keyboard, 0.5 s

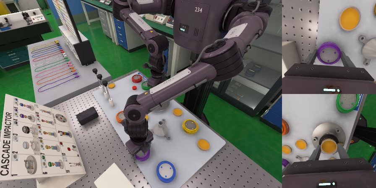R 53 549 570, 0 100 0, 66 0 75, 54. L -44 622 261, 0 100 0, 77 0 63, 77. Base. Camera 652, -5 70 71, 100 7 0

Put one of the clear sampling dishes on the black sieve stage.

R> f12 z12 L> x10
